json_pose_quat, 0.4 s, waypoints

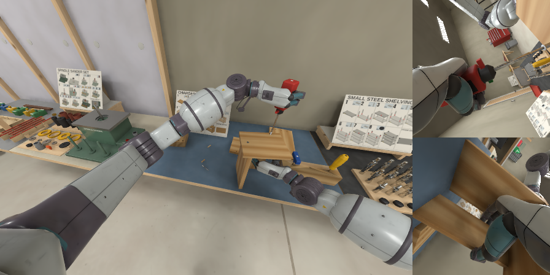R 743 -151 923, 98 17 1, -17 98 -2, 73, tips 21 9 153, 30 103 155, 5 103 155. L 791 -229 1209, 51 -86 -4, 85 51 -14, 0, tips 13 -55 141, 27 -38 131, 8 -43 97. Base. Head 13 41. Camera 202 18 1443, 74 17 -65, 22 -98 0
{"right": {"position": [0.743, -0.151, 0.923], "rotation": [0.707, -0.068, 0.702, 0.056], "gripper": 0.073, "thumb": [0.021, 0.009, 0.153], "index": [0.030, 0.103, 0.155], "middle": [0.005, 0.103, 0.155]}, "left": {"position": [0.791, -0.229, 1.209], "rotation": [0.575, 0.315, 0.650, -0.383], "gripper": 0.000, "thumb": [0.013, -0.055, 0.141], "index": [0.027, -0.038, 0.131], "middle": [0.008, -0.043, 0.097]}, "base": [0.000, 0.000, 0.000], "head": [0.222, 0.714]}

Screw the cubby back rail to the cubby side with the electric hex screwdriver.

{"right": {"rotation": [0.707, -0.069, 0.702, 0.056], "gripper": 0.058, "thumb": [0.022, 0.052, 0.146], "index": [0.029, 0.075, 0.151], "middle": [0.005, 0.088, 0.152]}, "left": {"position": [0.787, -0.227, 1.204], "rotation": [0.580, 0.320, 0.642, -0.384], "thumb": [0.018, -0.076, 0.132], "index": [0.027, -0.035, 0.128], "middle": [0.009, -0.039, 0.093]}}
